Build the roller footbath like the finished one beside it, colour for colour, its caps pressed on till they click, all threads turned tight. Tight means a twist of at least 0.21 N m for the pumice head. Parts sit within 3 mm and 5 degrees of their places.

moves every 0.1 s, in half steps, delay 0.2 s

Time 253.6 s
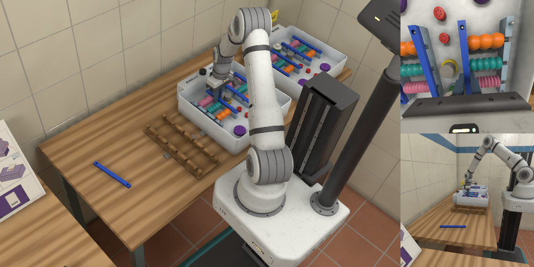C549 R539797560500600500427500431013e548667502

hold
R500500500500500500510
R500500500500500500508
hold
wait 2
R499488498
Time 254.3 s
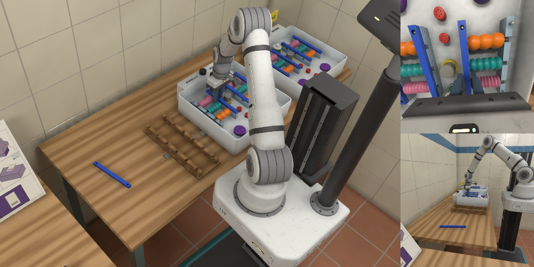C549 R539798560500600500427500431021e548667502

R496470497500500500509
R479452481500498500500
R454446463
R431456445500496500500
R419476434
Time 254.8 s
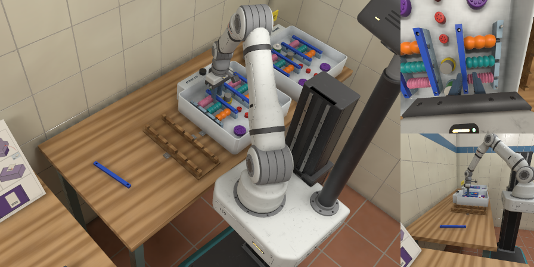C549 R536791558500600500428500431028e548663499

R414490429500496500500
R412496429500496500500
R412500429498496501500
R412500429498496501500
R412500429498496501500
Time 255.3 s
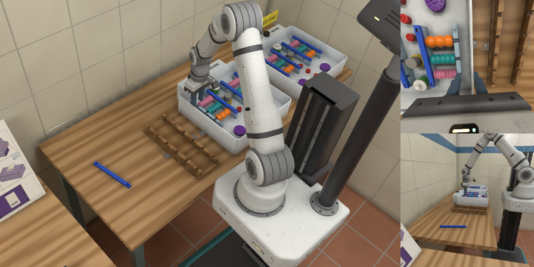C549 R514786540500600501430501428030e537655487

R412500429500494500500
R413500428
R412500429500496500500
R412502429498496501500
R412504429498494501500
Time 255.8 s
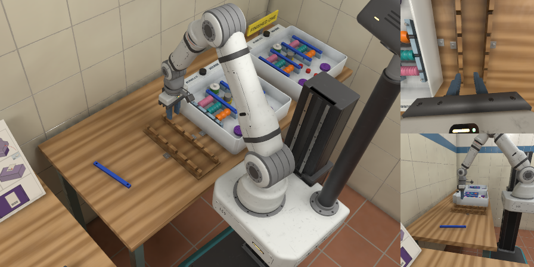C549 R490786521500600501433501426030e524653478

R413504428
R413506428500496500500
R412508429500496500500
R412510430498496501500
R414514429499496503500
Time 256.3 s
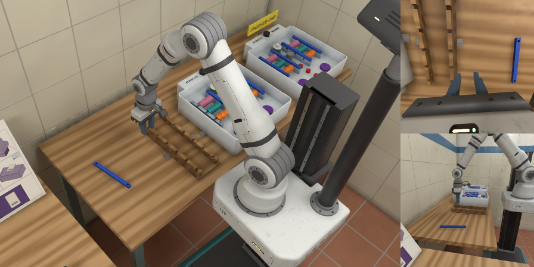C549 R467787502501600500436501423030e510654468

R414516429499494503500
R414524429
R415530431500496500500
R427542441500496500500
R439554451
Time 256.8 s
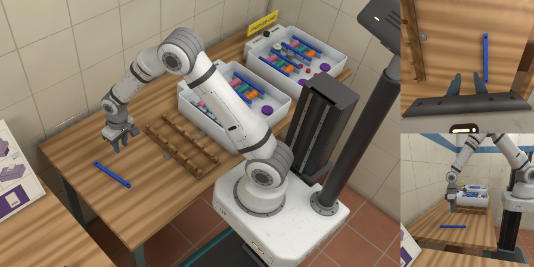C549 R444792484500600500439500421030e497660458

R461554468498498501500
R482542487
R497526499
R501514502
R500506500
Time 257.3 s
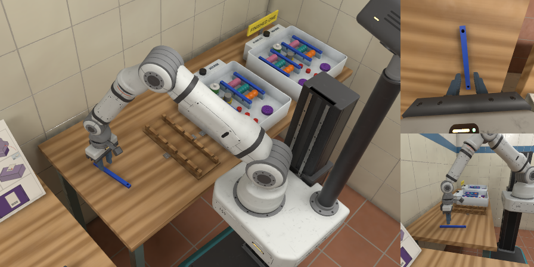C549 R432804475500600500441500419030e485671454

R500504500
hold
hold
R503512501
R503526501
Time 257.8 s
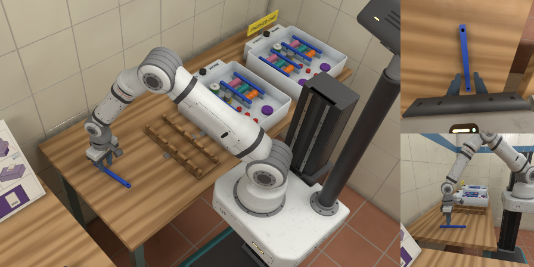C549 R432806475500600500441500419030e484673454

R502534499
R500530500
R500522500
R500512500
R500506500
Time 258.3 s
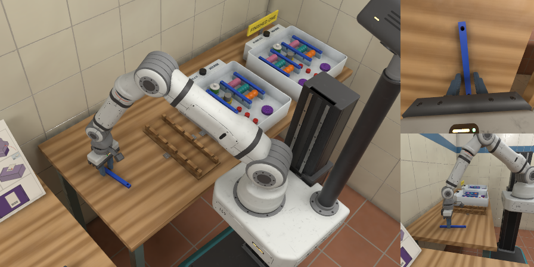C549 R433812475500600500441500419030e481677455

hold
hold
R500502500500500500470
hold
hold
hold
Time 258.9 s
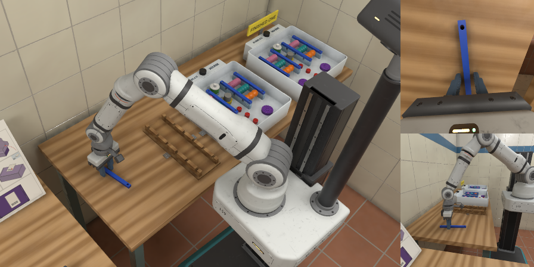C549 R433813475500600500441500419030e481678455

hold
hold
R501498497
R502482499
R504458503
R514430513
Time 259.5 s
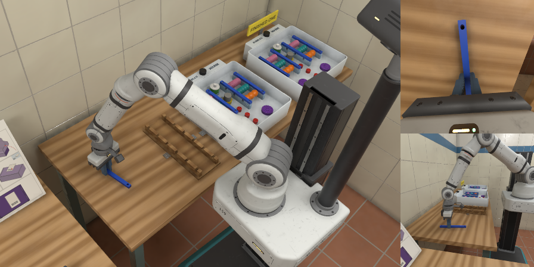C549 R433813475500600500441500419013e481678455

R527416522500502500500
R545416535500504500500
R560426548500504500500
R573440559499504498500
R580454564499504498500
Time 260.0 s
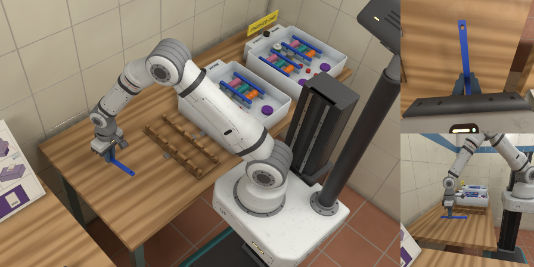C549 R438796479499600500440500420013e491664455

R583466565502504499500
R584474567502504499500
R587480568500504500500
R587486568499506498500
R587490568502506499500
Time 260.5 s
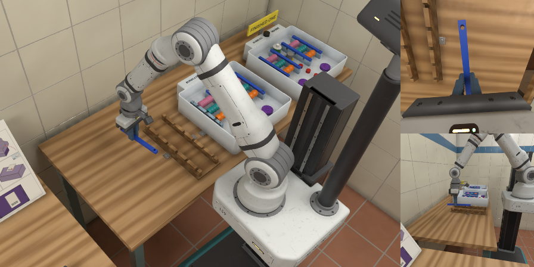C549 R459784496499600500437500423013e507653462

R587492568502506499500
R588494570
R588498570499504498500
R588500570499506498500
R588500570502506499500
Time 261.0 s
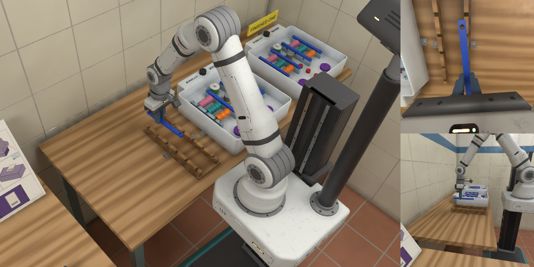C549 R483782514499600500433500426013e520650471

R588500570502504499500
R587500568500504500500
R585504569500506500500
R582512568502506499500
R571532556
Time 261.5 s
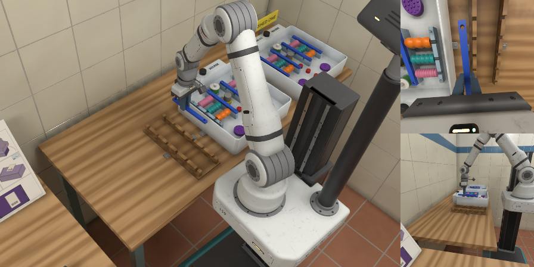C549 R506782532499600499430499429013e532651481

R553548542502502499500
R530548523
R509536509
R500520500
R499512498
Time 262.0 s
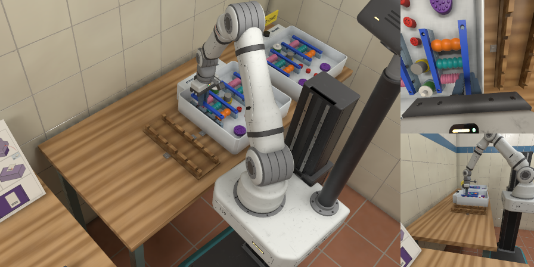C549 R523790545500600500428500431013e539658492

hold
R499502498
hold
hold
hold
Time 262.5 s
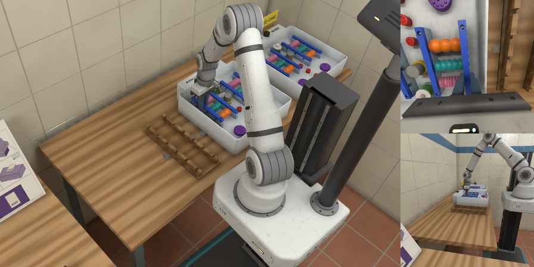C549 R523794545500600501428500431013e539660493

R500502500
R500506500
R500508500
R500510500
R500510500
R500510500
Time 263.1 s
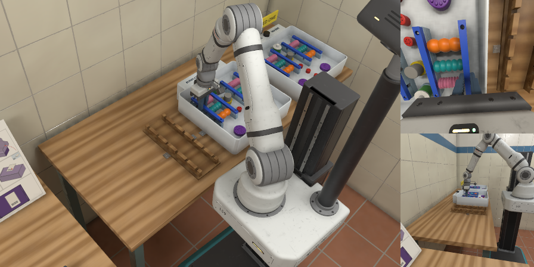C549 R523795545500600501428500431013e539660494

R500508500
R500508500
R500506500
hold
hold
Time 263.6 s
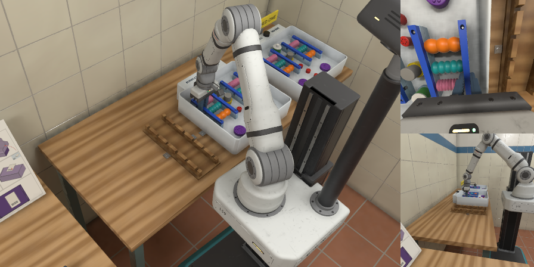C549 R523798545500600500428500431013e538662495

R500502500500502500510
R500502500500502500508
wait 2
R500490500
R500474500
R500452496
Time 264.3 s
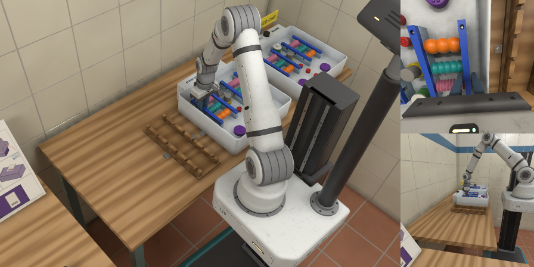C549 R523798545500600500427500431021e538662496

R503428492
R506414481500498500540
R510410468500500500540
R516418449498500501540
R521430435498500501540
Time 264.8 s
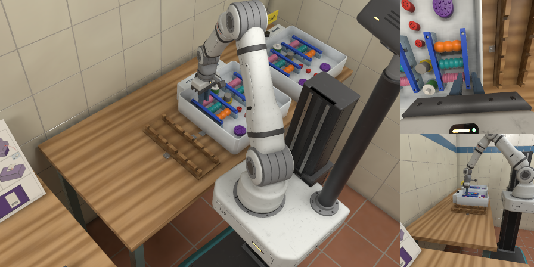C549 R523784543500600501428500431021e541653487

R525444422499500498535
R528458414
R529468408
R531476408
R530480410
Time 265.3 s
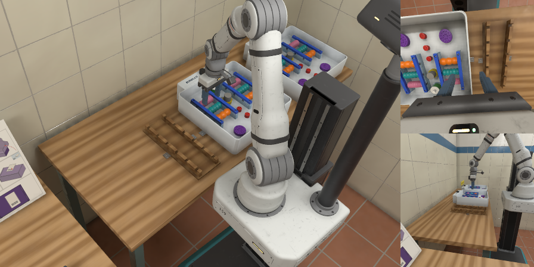C549 R529766525500600501427500431062e547638466

R527482416
R522484433
R515490454
R508496476
R503498492
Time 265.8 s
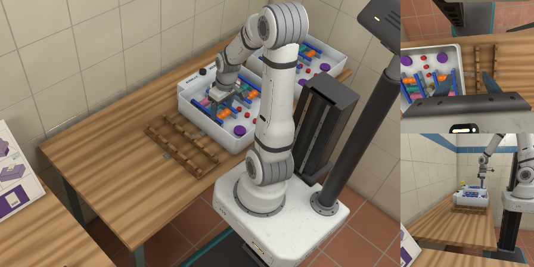C549 R536761503500600501427501431070e554631447

hold
hold
R500500500
hold
hold
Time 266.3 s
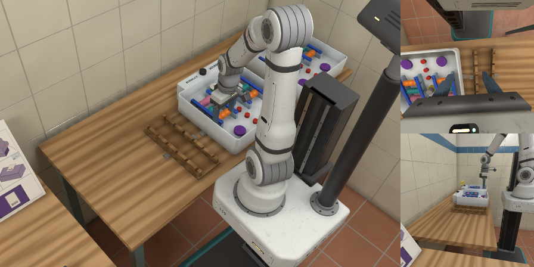C549 R537760500500600500427500431070e555630444

hold
hold
hold
hold
hold
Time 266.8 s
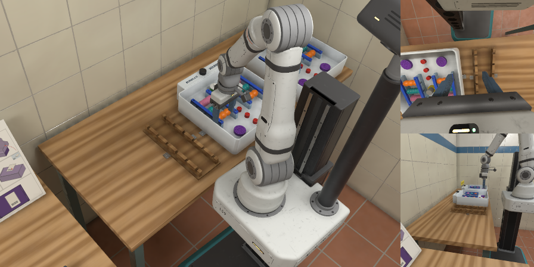C549 R537760500500600500427500431070e555630444

done
